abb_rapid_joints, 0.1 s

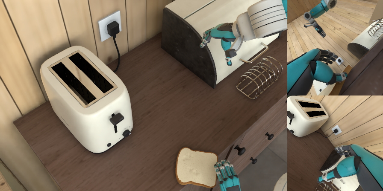R joints 124 11 -81 85 -98 98 -106, 355 30 1183, 0 0 -100, 100 0 0, 63, tips 10 -8 81, 14 69 82, 3 70 83, -8 70 80, -19 69 68. L joints -38 29 -20 110 11 44 -4, 207 85 886, 82 -43 -37, -33 17 -93, 37, tips 10 -8 82, 14 -54 83, 3 -54 83, -8 -54 80, -18 -56 72. Torso joints 392. Camera 86 476 1688, 45 -39 -80, -66 -76 0
T_ROB_R: MoveAbsJ [123.8,10.5,-80.6,85.4,-97.7,97.5,-106.3], vmax, fine, tool0;
T_ROB_R: g_MoveTo 63.4;
T_ROB_R: Set_thumb [9.8,-7.6,81.3];
T_ROB_R: Set_index [13.9,69.4,82.1];
T_ROB_R: Set_middle [2.6,69.8,82.7];
T_ROB_R: Set_ring [-8.3,70.1,80.3];
T_ROB_R: Set_little [-18.6,68.6,67.6];
T_ROB_L: MoveAbsJ [-37.7,28.8,-20.0,109.9,11.4,43.9,-3.7], vmax, fine, tool0;
T_ROB_L: g_MoveTo 36.6;
T_ROB_L: Set_thumb [9.8,-7.6,81.9];
T_ROB_L: Set_index [13.9,-54.4,82.7];
T_ROB_L: Set_middle [3.0,-54.0,82.5];
T_ROB_L: Set_ring [-8.3,-54.2,80.1];
T_ROB_L: Set_little [-18.4,-55.9,72.4];
Set_torso [391.6];

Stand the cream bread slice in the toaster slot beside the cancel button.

T_ROB_L: MoveAbsJ [-29.8,25.8,-23.3,93.3,9.3,61.5,-0.9], vmax, fine, tool0;
T_ROB_L: g_MoveTo 37.0;
T_ROB_L: Set_thumb [10.2,-6.9,82.1];
T_ROB_L: Set_middle [3.1,-53.3,83.2];
T_ROB_L: Set_ring [-8.2,-54.3,80.1];
T_ROB_L: Set_little [-18.3,-55.9,72.4];
